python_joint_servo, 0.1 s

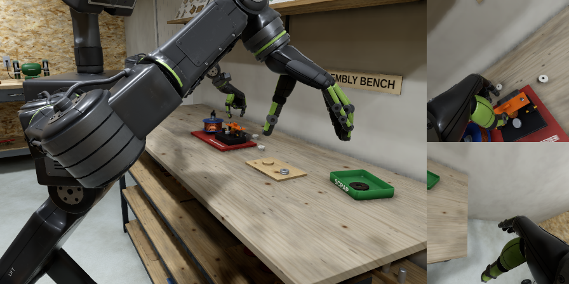R joints 100 52 -64 103 -105 98 -134, 500 -247 294, 0 0 -100, 100 0 0, 96, tips 15 -12 123, 21 106 124, 4 106 125, -13 107 122, -28 104 102. L joints 65 112 -68 95 85 -53 24, 325 664 131, 0 -1 -100, -83 -56 0, 25, tips 15 -19 124, 15 -75 125, 6 -44 74, -10 -40 66, -21 -39 60. Torso joints 388. Base. Camera 428 -825 435, -13 95 -27, 99 13 -1
right.servo_j([1.746, 0.910, -1.109, 1.796, -1.829, 1.709, -2.338])
right.gripper.move(0.096)
right.move_thumb(0.015, -0.012, 0.123)
right.move_index(0.021, 0.106, 0.124)
right.move_middle(0.004, 0.106, 0.125)
right.move_ring(-0.013, 0.107, 0.122)
right.move_little(-0.028, 0.104, 0.102)
left.servo_j([1.126, 1.947, -1.179, 1.650, 1.489, -0.929, 0.411])
left.gripper.move(0.025)
left.move_thumb(0.015, -0.019, 0.124)
left.move_index(0.015, -0.075, 0.125)
left.move_middle(0.006, -0.044, 0.074)
left.move_ring(-0.010, -0.040, 0.066)
left.move_little(-0.021, -0.039, 0.060)
torso.move(0.388)
base.move(0.000, 0.000, 0.000)

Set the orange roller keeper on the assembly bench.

left.servo_j([1.129, 1.953, -1.196, 1.644, 1.504, -0.912, 0.388])
left.move_index(0.015, -0.074, 0.125)
